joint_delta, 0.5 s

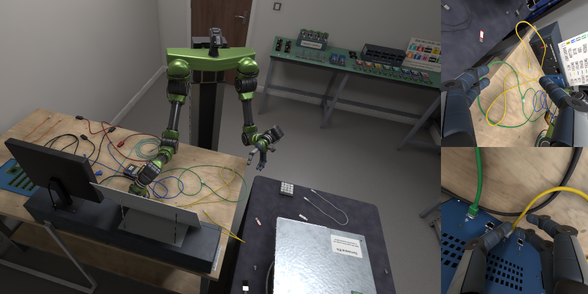R joints 19 42 77 -35 -82 -125, 713 -503 897, 22 -11 -97, -22 96 -16, 12, tips 0 -12 145, 12 28 146, -12 6 145. L joints 10 25 119 69 -80 122, 645 138 1053, 61 -47 -63, 11 -74 66, 84, tips 0 51 145, 12 -50 147, -12 -50 147. Torso joints 480. Base. Camera 1496 -329 2107, -68 21 -70, 21 97 8

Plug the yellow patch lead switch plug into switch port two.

R501503487499509508488t500517496i500500500m500484489 L500500502499499502501t500500500i500500500m500500500 B500500499
